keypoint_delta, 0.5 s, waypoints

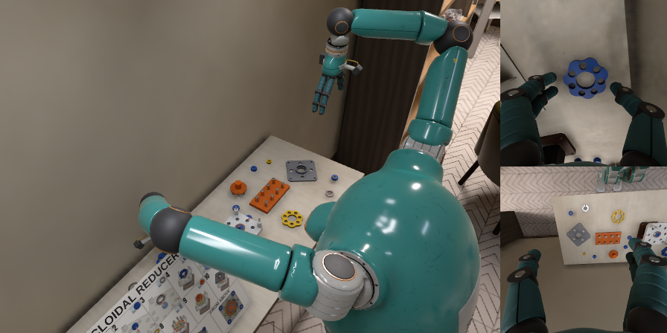R 227 692 1036, 0 100 0, -58 0 -82, 126, tips 0 -75 146, 12 74 147, -12 74 147. L -278 1051 718, 1 100 -1, -56 1 83, 80, tips 0 49 146, 12 -47 147, -12 -47 147. Base. Camera 1082, -2 69 73, 100 2 0

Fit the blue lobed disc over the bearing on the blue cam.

R500500500 L499517500497501503503500496t500500500i500500500m500500500 B500500500
